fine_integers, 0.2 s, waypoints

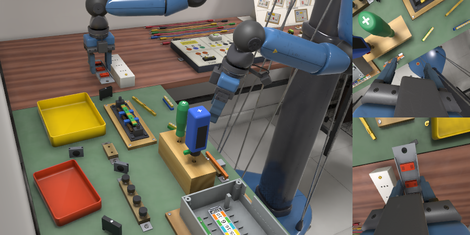R 584 -257 73, 0 0 -100, 99 14 0, 46. L 340 173 147, 19 -12 -97, -53 -85 0, 74. Base. Camera 738 907 684, -30 -76 -57, -95 31 8
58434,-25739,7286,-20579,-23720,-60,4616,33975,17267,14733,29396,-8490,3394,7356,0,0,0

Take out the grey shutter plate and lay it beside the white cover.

59096,-29562,5789,-20584,-23754,-46,3632,33975,17285,14730,29398,-8490,3390,7355,-11,-2,0
